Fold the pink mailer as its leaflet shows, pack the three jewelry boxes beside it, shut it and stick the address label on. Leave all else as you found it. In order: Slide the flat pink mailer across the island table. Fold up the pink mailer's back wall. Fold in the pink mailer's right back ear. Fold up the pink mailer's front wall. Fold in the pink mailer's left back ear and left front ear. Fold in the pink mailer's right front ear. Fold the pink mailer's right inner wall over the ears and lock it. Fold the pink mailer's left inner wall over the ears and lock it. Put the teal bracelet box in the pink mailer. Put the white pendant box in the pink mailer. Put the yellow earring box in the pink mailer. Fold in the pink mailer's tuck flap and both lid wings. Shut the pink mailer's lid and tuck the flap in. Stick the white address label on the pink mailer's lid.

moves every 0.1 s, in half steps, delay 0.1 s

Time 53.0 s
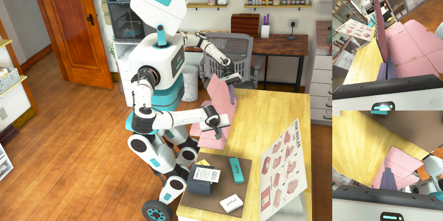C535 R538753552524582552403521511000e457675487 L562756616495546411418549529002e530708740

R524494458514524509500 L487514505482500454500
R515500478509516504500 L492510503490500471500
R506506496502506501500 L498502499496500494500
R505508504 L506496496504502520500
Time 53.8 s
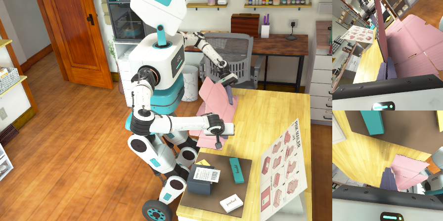C535 R543754545529578556405514529000e456677487 L561756616499542409424559528002e529708741

R502506505 L519494493517498548500
R502508505 L519496493516500550500
R502508505 L519498492516500550500
R502506505 L519500492517498548500
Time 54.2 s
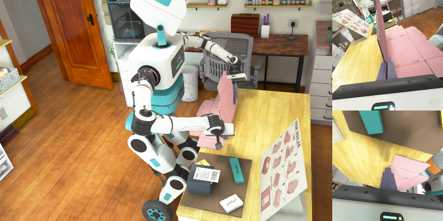C535 R544756546529578555405514529000e457677487 L566754615479551417407517534002e538710733

R502506505 L519502492517498548500
R502506505e506494501 L519504493517498548500
R502508505 L519508492515498547500
R502506505 L519508492515498547500
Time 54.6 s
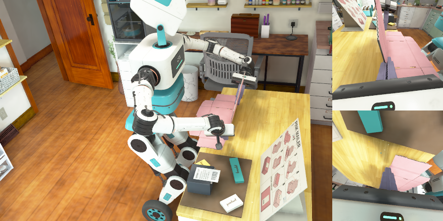C535 R544757547529578555405514529000e459677487 L569754613462551423408482534002e548714721

R505510503 L518508491515500543500
R527520495 L512506494510500527500
R546530491 L504502497
R549528514 L500500500500498500500
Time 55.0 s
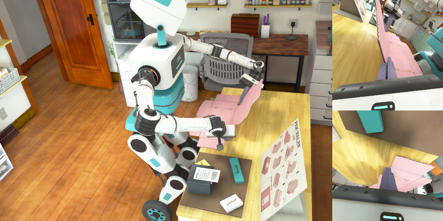C535 R545759548528578556405514529000e462677487 L573756612445544429420448530002e554716708

R538516538
R506494547
R474474545
R458464542
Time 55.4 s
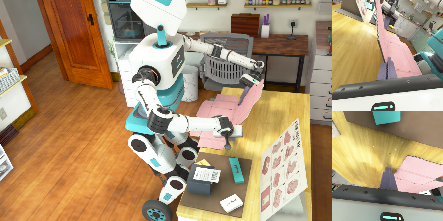C535 R554763554528578556405513529000e472678489 L573756612445544429420447528002e554716709

R455464543
R468470553
R486478567e522488506
R510492569
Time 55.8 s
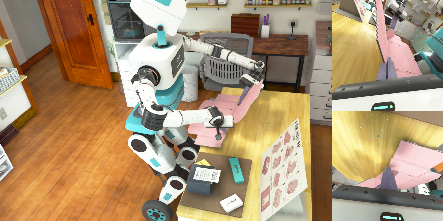C535 R545756564529578555406514530000e468673489 L573756612444543429421447530002e554716708

R529504560
R545516546
R549522532
R532516517
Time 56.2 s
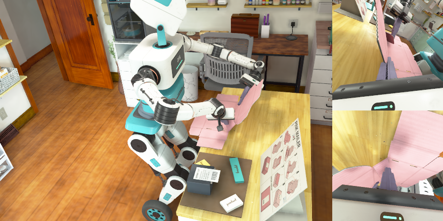C535 R551756576528578555405514529000e481672493 L573756612445544429420447528002e554716709

R507504503
R474488485
R449478467
R445480443
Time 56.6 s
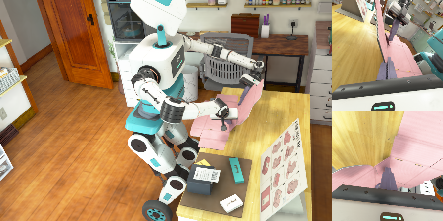C535 R552757577528578556405514529000e483672494 L573756612446544429420447528002e554716709

R450488432500496496540
R451496450502488487500
R448502473500478478500
R439506489499468469500
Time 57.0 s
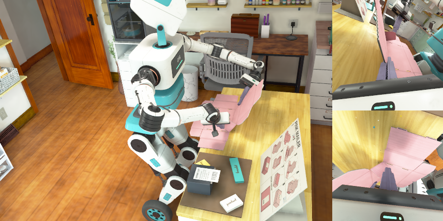C535 R543754566530577556405517527000e463675487 L573756612445544429420447528002e554716709

R429506495500462462500
R425504500500460458500
R426504503500460458500
R428506503500458458500
